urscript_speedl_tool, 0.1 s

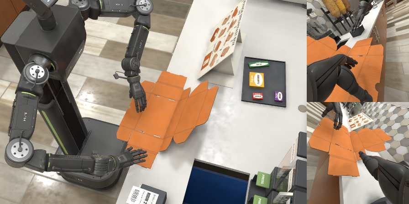R -156 1365 610, 12 99 8, 83 -14 55, 23, tips 46 87 62, 22 118 85, 3 129 86, -15 123 81, -33 103 71. L -138 1383 937, -12 98 -13, -44 7 90, 81, tips 13 11 103, 18 -89 104, 3 -90 105, -11 -90 102, -24 -88 86. Base. Camera 2323, -3 83 56, 100 3 0

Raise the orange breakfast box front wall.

speedl(in_tool([-0.026, 0.016, 0.018, 0.02, 0.03, 0.00]), a=5) # right
rq_move(181) # right
set_thumb([0.000, 0.000, 0.000]) # right
set_index([0.000, 0.000, 0.000]) # right
set_middle([0.000, 0.000, 0.000]) # right
set_ring([0.000, 0.000, 0.000]) # right
set_little([0.000, 0.000, 0.000]) # right
speedl(in_tool([-0.023, -0.022, 0.010, -0.02, 0.02, -0.01]), a=5) # left
rq_move(0) # left
set_thumb([0.000, 0.000, 0.000]) # left
set_index([0.000, 0.000, 0.000]) # left
set_middle([0.000, 0.000, 0.000]) # left
set_ring([0.000, 0.000, 0.000]) # left
set_little([0.000, 0.000, 0.000]) # left
set_base([0.009, 0.000, 0.00])
